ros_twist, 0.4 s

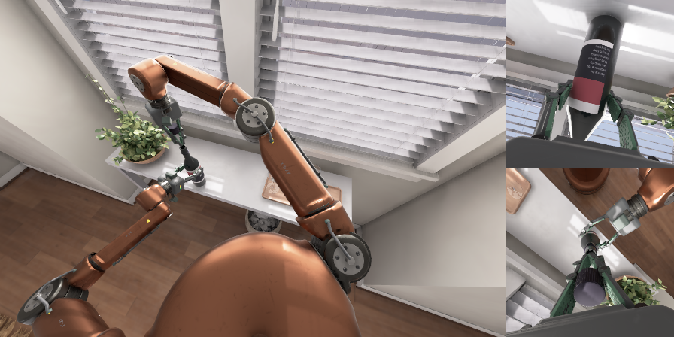R 681 20 339, 0 0 -100, -24 97 0, 11. L 681 22 142, 58 -69 -42, 77 64 0, 73. Camera 102 -32 863, 50 -25 -83, -45 -89 0

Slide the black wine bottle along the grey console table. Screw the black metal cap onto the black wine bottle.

right_twist: {linear: {x: -0.054, y: -0.157, z: 0.001}, angular: {x: 0.00, y: 0.00, z: 0.00}}
right_gripper: {position: 0.000}
left_twist: {linear: {x: 0.000, y: 0.000, z: 0.000}, angular: {x: 0.00, y: 0.00, z: 0.00}}
left_gripper: {position: 0.064}
